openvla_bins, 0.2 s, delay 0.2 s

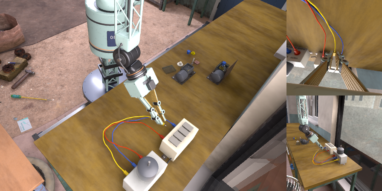R 78 108 981, 43 81 40, 61 -58 54, 11. Base. Camera 885, 11 -63 -77

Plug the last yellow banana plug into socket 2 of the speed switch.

130 130 127 129 130 130 0 128 128 128
